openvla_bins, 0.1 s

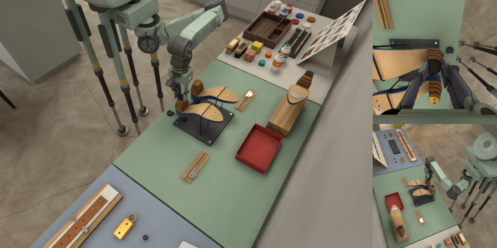R -22 -128 1009, 0 58 82, -82 -47 33, 30. Base. Camera 1732, 0 -58 -82

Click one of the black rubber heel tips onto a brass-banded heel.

128 127 127 128 128 128 39 128 128 128
